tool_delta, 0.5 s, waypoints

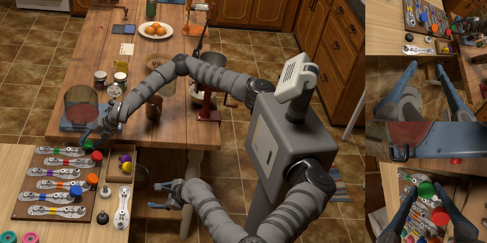R -299 1327 1369, -59 81 6, 79 56 24, 46. L 10 1224 1010, -52 70 48, 27 -40 87, 53. Camera 1346, 6 65 76, 100 -9 0

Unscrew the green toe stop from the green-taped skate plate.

R501499497509500356492 L500500500
